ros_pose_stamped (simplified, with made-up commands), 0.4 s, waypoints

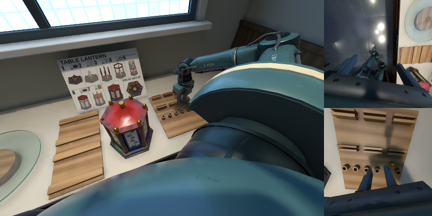R 340 -526 863, 0 0 -100, -15 -99 0, 32. L 299 332 1200, -1 0 -100, 70 -71 0, 110. Base. Head -49 48. Camera 81 -60 1372, 44 -51 -74, -76 -66 0
right_pose: {position: {x: 0.3404, y: -0.5257, z: 0.8635}, orientation: {x: 0.997, y: -0.075, z: -0.001, w: 0.000}}
right_gripper: {position: 0.0319}
left_pose: {position: {x: 0.2993, y: 0.3320, z: 1.1997}, orientation: {x: 0.925, y: 0.379, z: -0.004, w: 0.000}}
left_gripper: {position: 0.1100}
base: {forward: 0.0000, left: 0.0000, turn_left: 0.000}
head: {pan: -0.856, tilt: 0.832}

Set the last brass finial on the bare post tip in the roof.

right_pose: {position: {x: 0.3203, y: -0.5709, z: 0.8306}, orientation: {x: 0.977, y: -0.212, z: 0.001, w: 0.000}}
left_pose: {position: {x: 0.2994, y: 0.3319, z: 1.1997}, orientation: {x: 0.925, y: 0.379, z: -0.004, w: 0.000}}
base: {forward: -0.0001, left: 0.0001, turn_left: 0.000}
head: {pan: -0.855, tilt: 0.832}
